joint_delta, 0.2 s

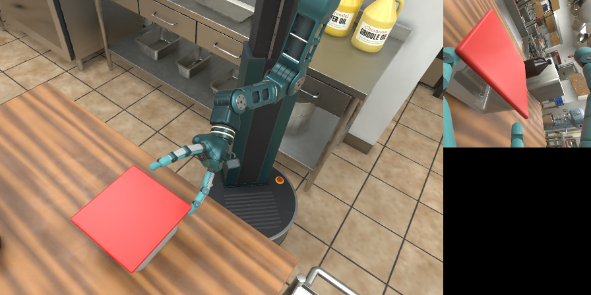R joints 53 4 104 34 -56 31, 439 -408 144, 52 -84 -16, -65 -51 56, 148, tips 0 -84 152, 73 42 152, -73 42 152. Torso joints 811. Camera 859 -410 752, -63 16 -76, 14 99 10

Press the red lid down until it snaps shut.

R499498485507515490500t500500499i500500500m500500500
